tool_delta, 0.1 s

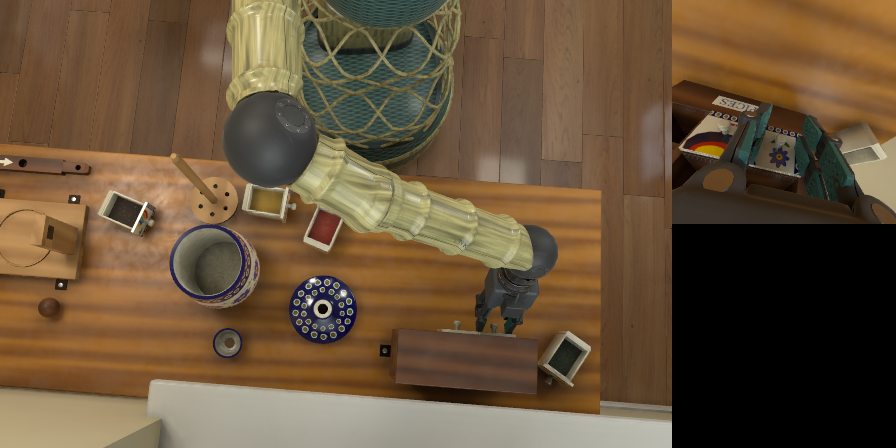R 308 1204 26, -3 90 -43, 100 0 -8, 42. Base. Camera 1291, 0 99 17, 100 0 0

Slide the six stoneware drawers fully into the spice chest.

R497500502500500500500 B500500500
